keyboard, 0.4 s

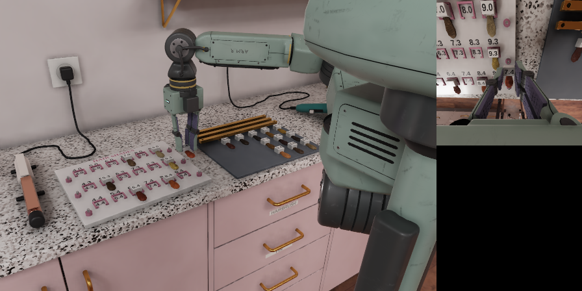R -82 402 811, 0 100 0, 83 0 55, 21. Base. Camera 476, 0 45 89, 100 -1 0

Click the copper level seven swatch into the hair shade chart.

> a48 f3 s76 q1 x9
